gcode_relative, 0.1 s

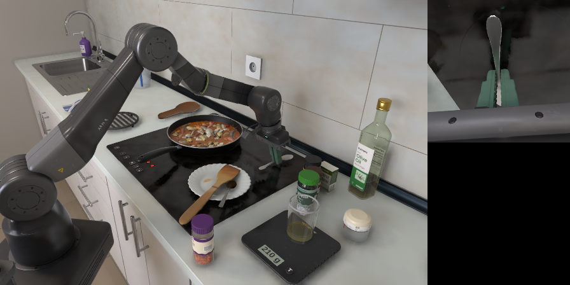R 459 -594 23, 13 -24 -96, 76 65 -6, 6. Camera -466 -513 573, 87 12 -47, 14 -99 -1

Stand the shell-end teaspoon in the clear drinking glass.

G91 G1 X-5.0 Y4.5 Z16.5 A0.6 B1.1 C0.9 S5.7
